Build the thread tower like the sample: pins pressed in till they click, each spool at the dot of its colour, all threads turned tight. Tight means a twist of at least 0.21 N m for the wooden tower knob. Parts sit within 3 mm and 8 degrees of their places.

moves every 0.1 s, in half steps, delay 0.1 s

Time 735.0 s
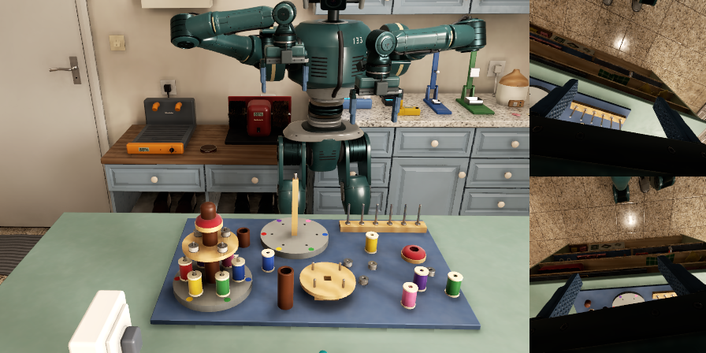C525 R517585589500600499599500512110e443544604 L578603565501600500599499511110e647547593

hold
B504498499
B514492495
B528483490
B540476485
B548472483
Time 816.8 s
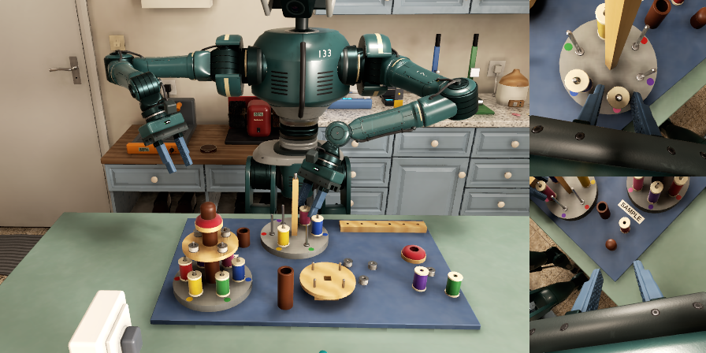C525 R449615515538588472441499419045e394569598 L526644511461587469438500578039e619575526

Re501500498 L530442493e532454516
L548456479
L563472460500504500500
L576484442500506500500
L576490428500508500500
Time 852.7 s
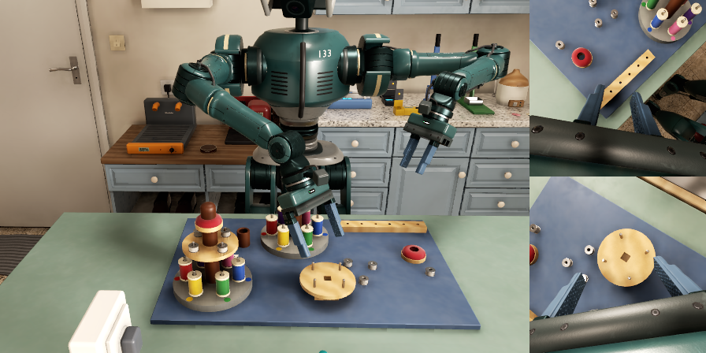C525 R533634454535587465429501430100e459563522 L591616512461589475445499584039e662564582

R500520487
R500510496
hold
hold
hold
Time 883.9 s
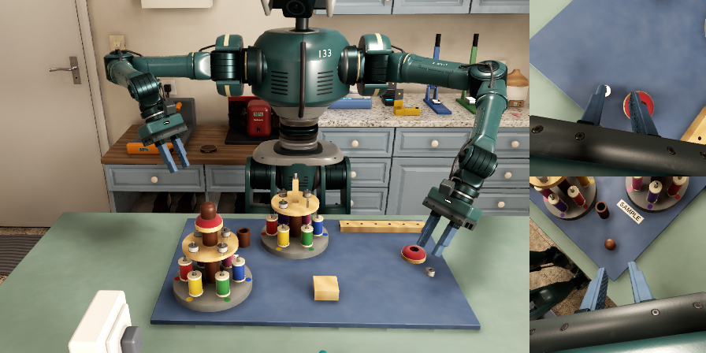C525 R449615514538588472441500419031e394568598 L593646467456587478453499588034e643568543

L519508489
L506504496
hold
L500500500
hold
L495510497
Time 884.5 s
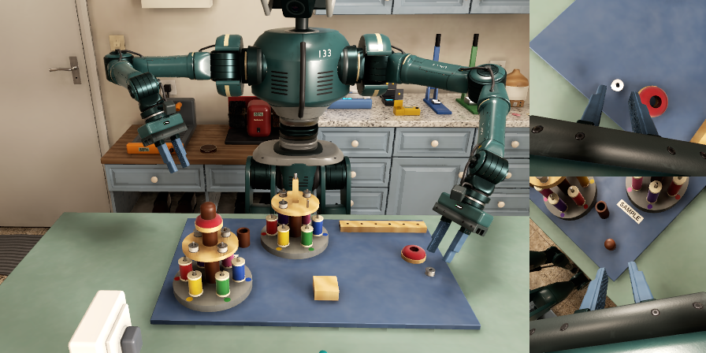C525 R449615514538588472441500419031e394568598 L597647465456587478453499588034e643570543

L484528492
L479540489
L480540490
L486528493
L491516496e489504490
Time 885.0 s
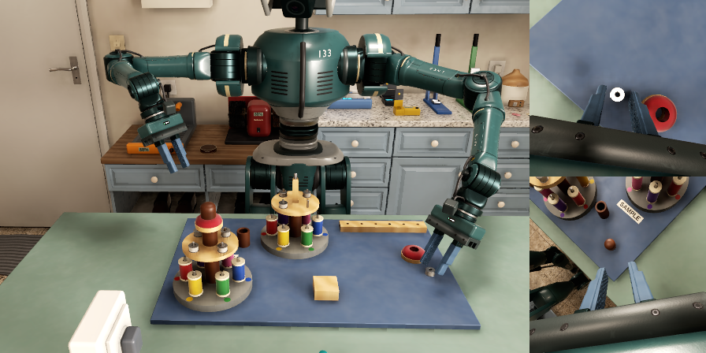C525 R449615514538588472441500419031e394568598 L593655463456587478453499588034e639574540

L497506496e494496495
hold
hold
hold
L500500500500500500466
hold
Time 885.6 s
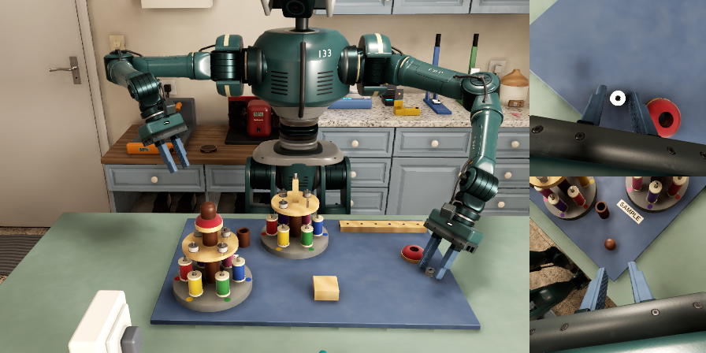C525 R449615514538588472441500419031e394568598 L592656463456587478453499588033e638574538

hold
hold
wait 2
L499492502
L497476501
L487462504
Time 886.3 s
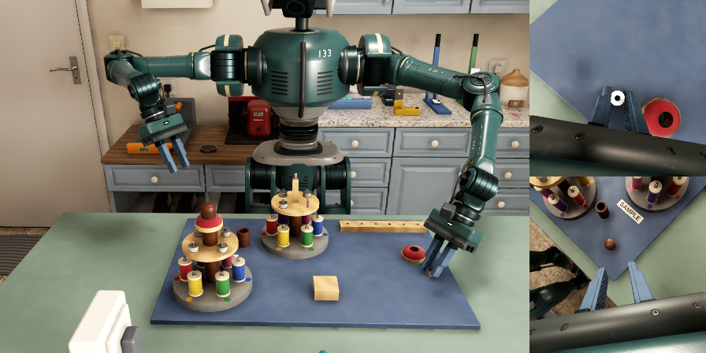C525 R449615514538588472441500419031e394568598 L592656463456587478453499588018e638574538

L466454514
L445448522500504500500
L427442526500510500500
L418442531500518500500
L417442532500526500500
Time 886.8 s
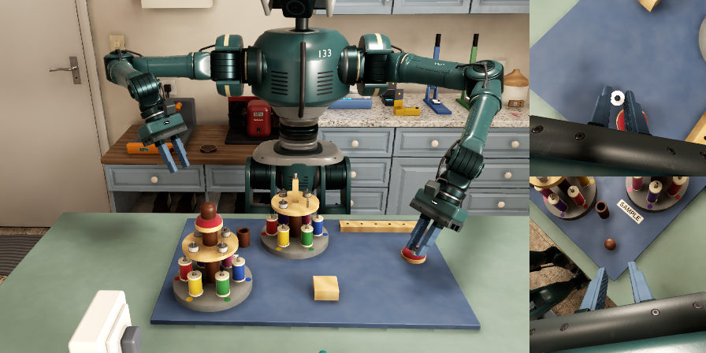C525 R449615514538588472441500419031e394568598 L581644467456587479456499590018e639566539

L415442531502532501500
L413444531502536501500e469474478
L413444531500536500500
L412446532500538500500
L412450534500538500500
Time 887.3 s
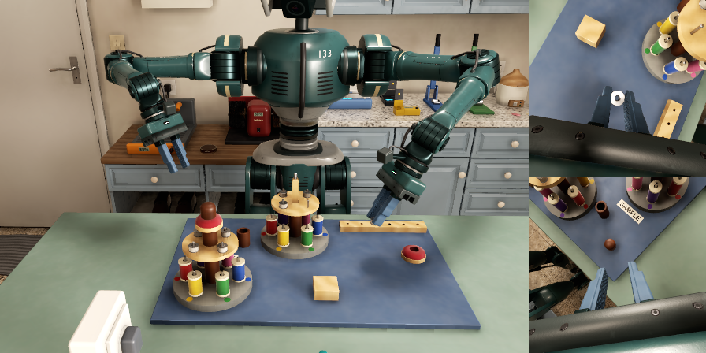C525 R449615514538588472441500419031e394568598 L559629475452587492482499598018e632559534

L411458536502536501500
L409468539499534502500
L411484545499530502500e448490474
L423500547500522500500
L437510542500514500500
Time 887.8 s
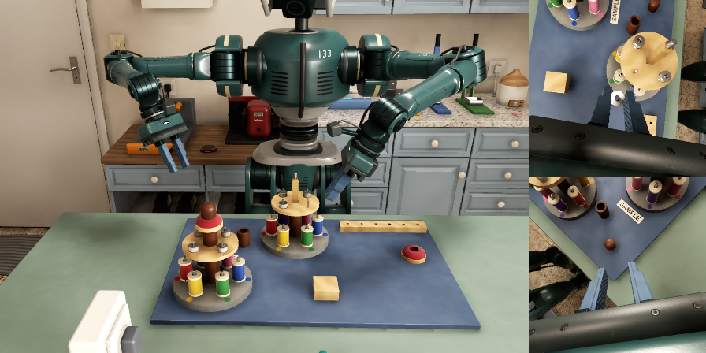C525 R449615514538588472441500419031e394568598 L535619485451587508514499599018e619555527

L456518530
L477520515
L492516507502500501500
hold
L500502500
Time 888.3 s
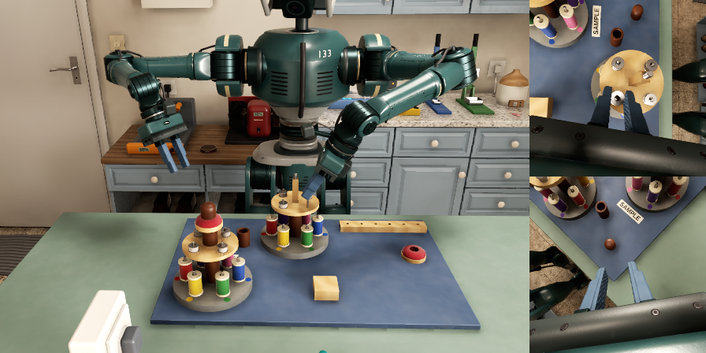C525 R449615514538588472441500419031e394568598 L525623492452587511520499598018e613556524

hold
hold
L500504500
L500510500
L500512500
L500512500
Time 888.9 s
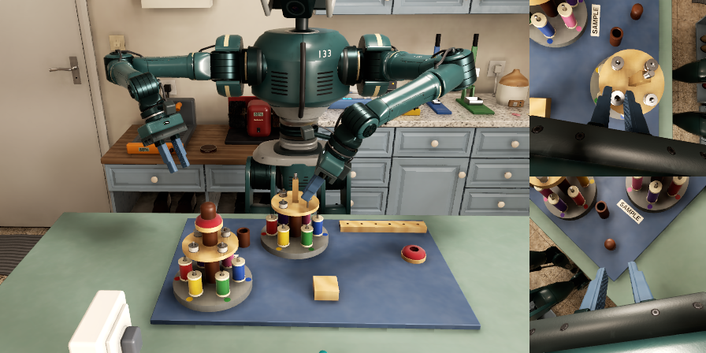C525 R449615514538588472441500419031e394568598 L525624492452587511520499598018e613557524

L502518501
L501524503
L501520503
L500510500
L500504500
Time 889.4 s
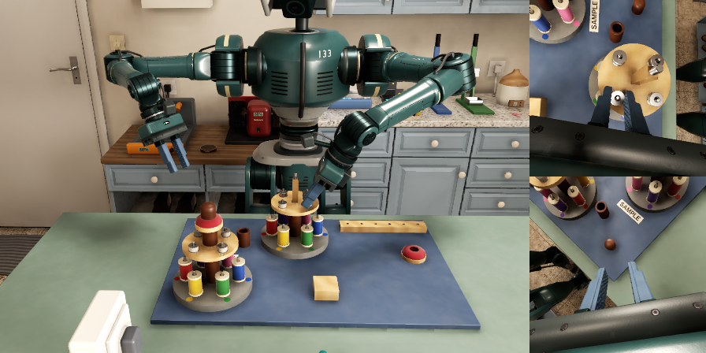C525 R449615514538588472441500419031e394568598 L525628492452587511521499598018e613559524

hold
hold
hold
R506504496500500500515 L500500500500500500513
R515510492
R532522485
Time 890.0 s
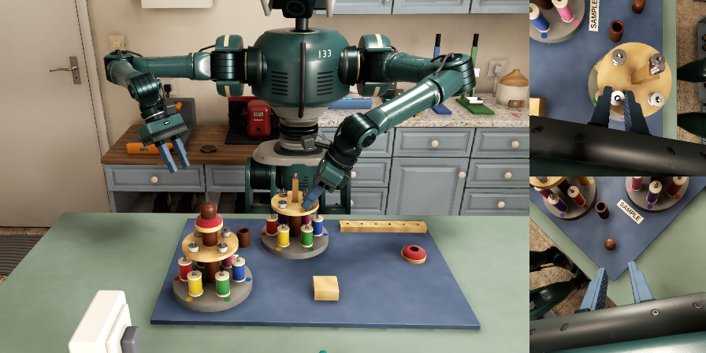C525 R449615514538588472441500419033e394568597 L525629492452587511520499598021e613560524

R546534476500498500500 L501496498
R559544467498496499500 L503482499500498500500
R567550460498494499500e514490422 L507466499498494499500
R571552460498494499500e521488412 L521460504498488499500
R572552458497494496500 L538464508500484500500
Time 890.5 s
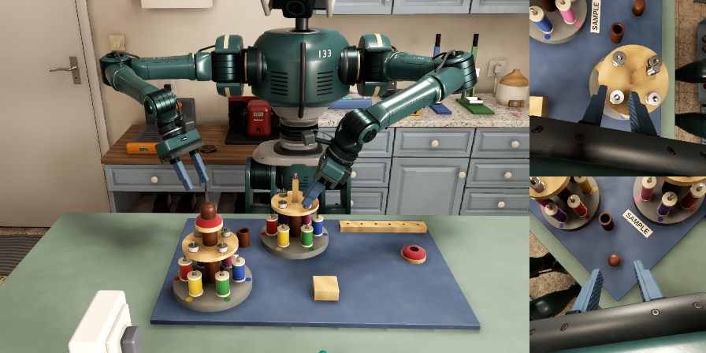C525 R462625507539588473443500418046e395567583 L526625492452587510519499598031e614557524

R571550460497494496500 L564474514501478498500
R569548465498494499500 L583482521501472498500e575468551
R561540472498496499500 L595490529501468498500e586468565
R549532478 L598494533501466498500
R532522485 L598496537501464498500
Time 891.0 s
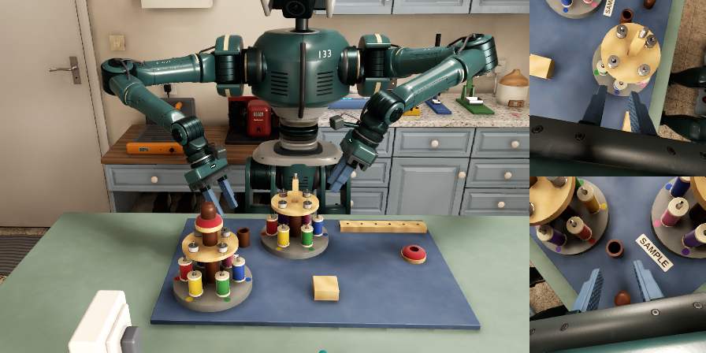C525 R481638498542587474448499415046e403568561 L543619497452588499497499600031e631549535

R519516489 L598496540501464498500
R509508496 L598496540501464498500
L598494536501464498500e573536596
L599494529501466498500e565554599
R498500499500498500500 L598492524502470496500e554556598
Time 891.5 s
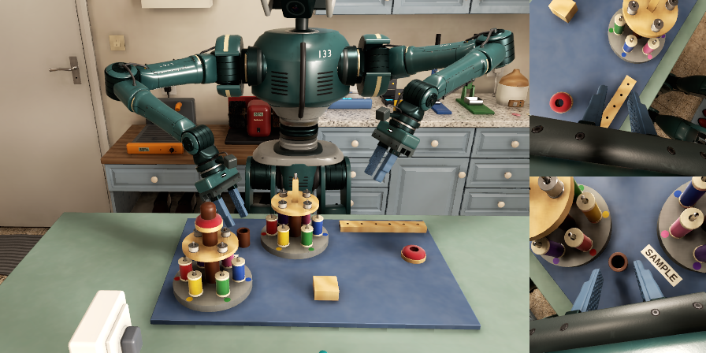C525 R486641495543586473448499415046e407569556 L569618507455588484464499593031e652552559

L587494519502474496500
L571494515501480498500
R500498500 L549498509501488498500
L530500506
L515500501
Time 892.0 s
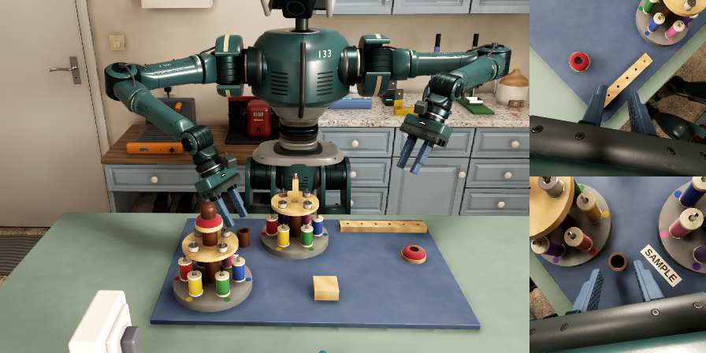C525 R486641495543586474449499414046e407569556 L589616512460588475445499584031e662563580

L506500501500500500500
hold
hold
R510520494
R517538488
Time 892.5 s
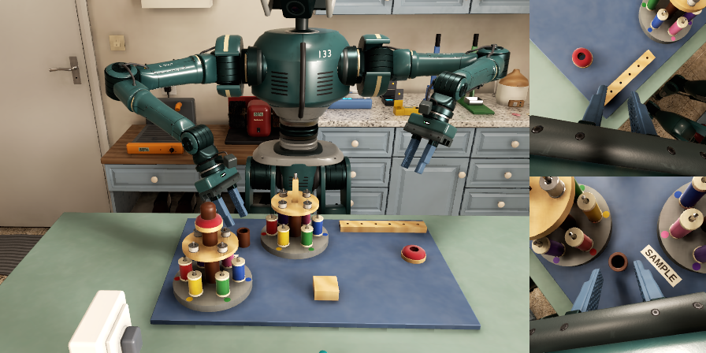C525 R486641495543586474449499414046e407569556 L591616512461589475445499584031e662564582

R520544487
R517534488
R512522495
R506510496
R501504498
